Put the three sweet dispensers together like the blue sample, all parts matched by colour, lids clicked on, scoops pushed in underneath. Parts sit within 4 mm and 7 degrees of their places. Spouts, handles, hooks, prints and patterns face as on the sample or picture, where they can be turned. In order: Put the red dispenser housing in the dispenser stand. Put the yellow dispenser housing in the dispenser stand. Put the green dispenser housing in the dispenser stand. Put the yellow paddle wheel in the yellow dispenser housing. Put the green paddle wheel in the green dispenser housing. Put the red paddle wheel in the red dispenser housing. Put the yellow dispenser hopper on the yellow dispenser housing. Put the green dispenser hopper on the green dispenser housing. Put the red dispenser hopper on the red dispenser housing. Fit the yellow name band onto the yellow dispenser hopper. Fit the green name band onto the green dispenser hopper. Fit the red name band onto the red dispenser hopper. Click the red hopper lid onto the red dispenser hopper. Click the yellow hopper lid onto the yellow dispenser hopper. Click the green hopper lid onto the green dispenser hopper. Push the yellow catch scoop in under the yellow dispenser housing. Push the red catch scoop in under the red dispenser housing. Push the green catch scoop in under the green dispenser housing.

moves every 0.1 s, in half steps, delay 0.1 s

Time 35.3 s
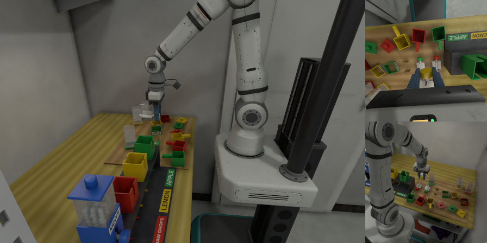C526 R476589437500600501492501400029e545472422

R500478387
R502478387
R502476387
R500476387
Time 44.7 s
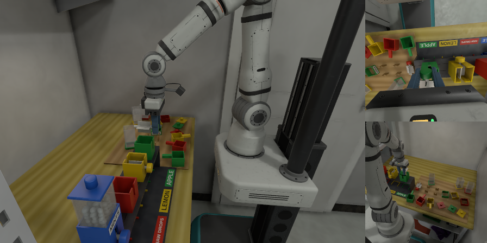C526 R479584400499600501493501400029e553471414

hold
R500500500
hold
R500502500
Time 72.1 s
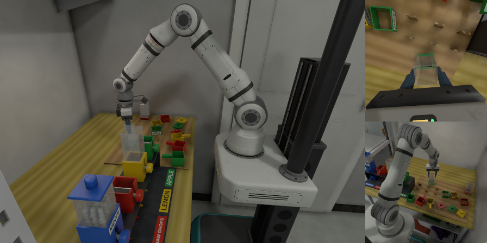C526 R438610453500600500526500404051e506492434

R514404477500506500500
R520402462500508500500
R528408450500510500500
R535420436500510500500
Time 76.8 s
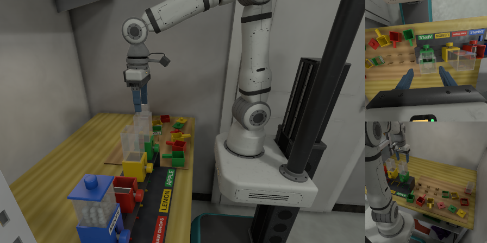C526 R467559402500600500490500400066e554471415

R479518607500534500500
R479534607500534500500
R482540605503532499500
R482540605503532499500
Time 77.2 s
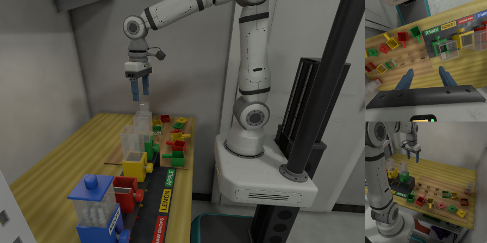C526 R463560422500600499468499405066e551471418

R479538607502534501500
R481538607502534501500
R481540607502532501500
R480540605500532500500
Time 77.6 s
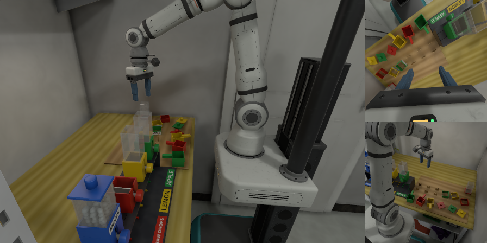C526 R459568444500600499446500416066e542473424

R480540605500534500500
R479540607502534501500
R479538607502532501500
R482538605502532501500
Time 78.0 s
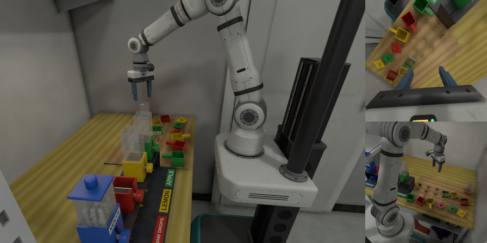C526 R455576467500600499428499431066e531478433

R482538605502534501500
R480538605502534501500
R480538605502534501500
R482540605502532501500
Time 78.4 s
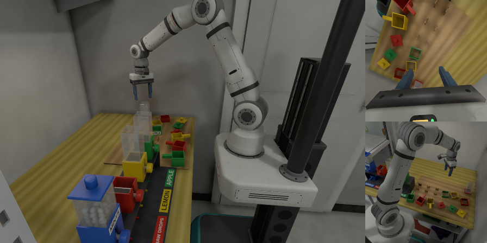C526 R451584489500600499413499451066e522485445

R482538605500532500500
R480538605500534500500
R480538605502534501500
R480538603502532501500
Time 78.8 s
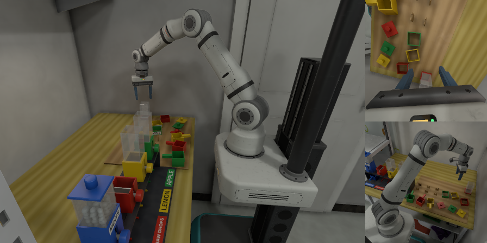C526 R447592511500600499404500473066e513497459

R481536601502532501500
R482536597502530501500
R486528577502524501500
R490520553500516500500
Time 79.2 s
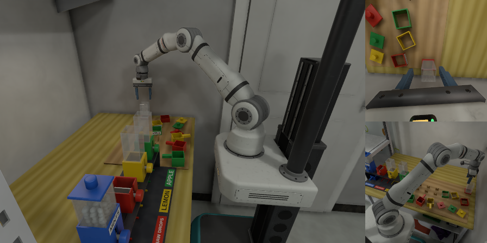C526 R443599533500600500400500496066e507513473

R495508528500510500500
hold
R501498498502500501500
R499500497
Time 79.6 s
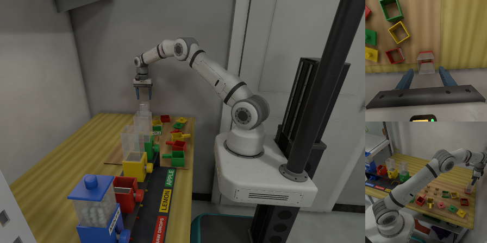C526 R441602541500600499400500505066e505520478

R498504499
R500518500
R501534498
R501542498500498500500
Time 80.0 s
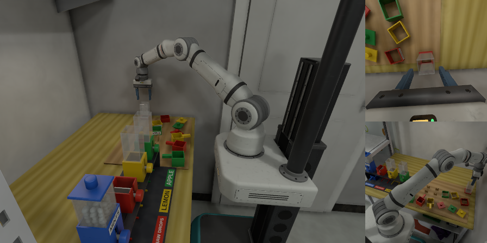C526 R441604540500600500400500505066e505520478

R500542500
R500536500
R500530500500500500495
R500522500
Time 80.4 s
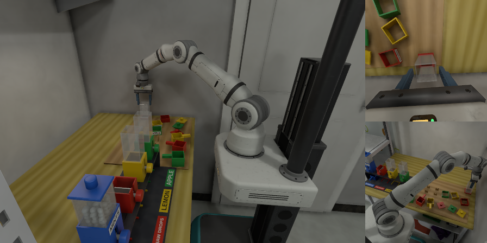C526 R441612540500600500400500504066e504523479

R500512500
R500502500500500500495
hold
R500498500500500500495
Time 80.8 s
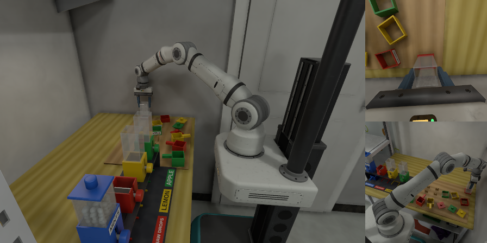C526 R441615540500600500400500504057e503525479

hold
R500500500500500500495
hold
R500494500500500500495
